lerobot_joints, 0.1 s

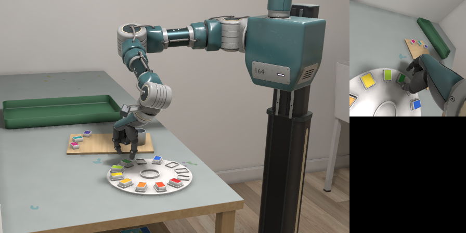R joints 86 41 -107 101 66 -105 152, 507 -228 48, -1 -1 -100, -1 -100 1, 23, tips 15 20 125, 15 73 125, 7 43 74, -10 40 66, -21 39 60. Torso joints 690. Base. Camera 1490 767 601, -74 -61 -30, -64 77 3
{"j1.pos": 86.5, "j2.pos": 41.3, "j3.pos": -107.1, "j4.pos": 100.8, "j5.pos": 66.2, "j6.pos": -104.9, "j7.pos": 152.2, "grip.pos": 24, "thumb_x.pos": 15.1, "thumb_y.pos": 20.4, "thumb_z.pos": 124.5, "index_x.pos": 15.2, "index_y.pos": 73.1, "index_z.pos": 125.3, "middle_x.pos": 6.6, "middle_y.pos": 43.4, "middle_z.pos": 74.2, "ring_x.pos": -10.3, "ring_y.pos": 40.4, "ring_z.pos": 65.9, "little_x.pos": -21.4, "little_y.pos": 39.3, "little_z.pos": 59.8, "t1.pos": 689.6, "forward.pos": 0.0, "left.pos": 0.0, "turn_left.pos": 0.0}

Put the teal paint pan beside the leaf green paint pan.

{"j1.pos": 90.2, "j2.pos": 46.3, "j3.pos": -107.4, "j4.pos": 102.7, "j5.pos": 68.0, "j6.pos": -106.0, "j7.pos": 150.0, "grip.pos": 21, "thumb_x.pos": 15.1, "thumb_y.pos": 21.4, "thumb_z.pos": 124.5, "index_x.pos": 15.2, "index_y.pos": 72.1, "index_z.pos": 125.3, "middle_x.pos": 5.6, "middle_y.pos": 43.4, "middle_z.pos": 74.2, "ring_x.pos": -9.3, "ring_y.pos": 40.4, "ring_z.pos": 65.9, "little_x.pos": -20.4, "little_y.pos": 39.3, "little_z.pos": 59.8, "t1.pos": 690.6, "forward.pos": 0.0, "left.pos": 0.1, "turn_left.pos": 0.0}
